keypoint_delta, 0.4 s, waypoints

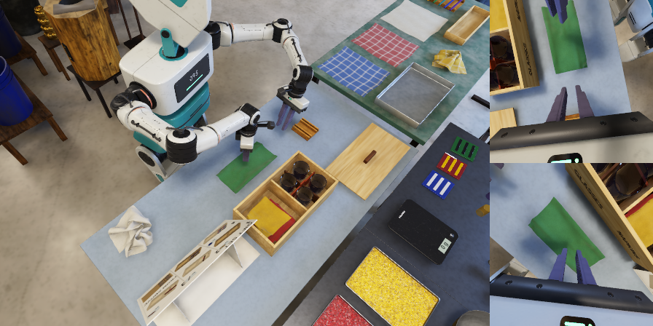R 44 1108 748, 0 100 0, -7 0 -100, 22. L 199 1082 896, -19 97 -17, -67 0 74, 22. Base. Camera 1211, 3 84 54, 100 -4 0

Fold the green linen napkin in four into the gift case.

R501505501508500536491500466 L503498508495498496495498496 B500500500
